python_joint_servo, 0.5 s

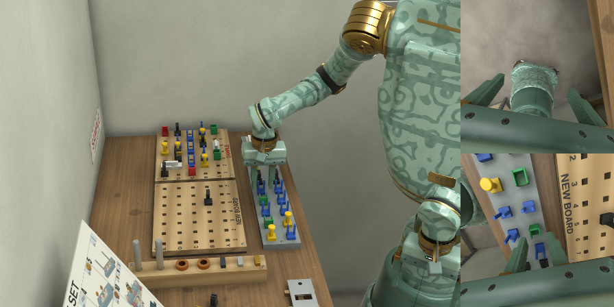R joints -39 25 31 126 75 -114 -6, 157 -442 884, 0 -1 -100, 59 -81 0, 34. L joints 14 -3 -35 102 65 -149 98, 345 43 899, 0 0 -100, 0 -100 0, 110. Torso joints 440. Base. Camera 1315 165 1774, -73 -45 -52, -52 85 0
right.servo_j([-0.677, 0.431, 0.537, 2.199, 1.311, -1.998, -0.105])
right.gripper.move(0.034)
left.servo_j([0.251, -0.056, -0.618, 1.782, 1.142, -2.604, 1.713])
left.gripper.move(0.110)
torso.move(0.440)
base.move(0.000, 0.000, 0.000)

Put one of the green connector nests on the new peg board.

right.servo_j([-0.633, 0.365, 0.470, 2.069, 1.149, -1.854, -0.250])
left.servo_j([0.251, -0.056, -0.618, 1.782, 1.141, -2.602, 1.713])
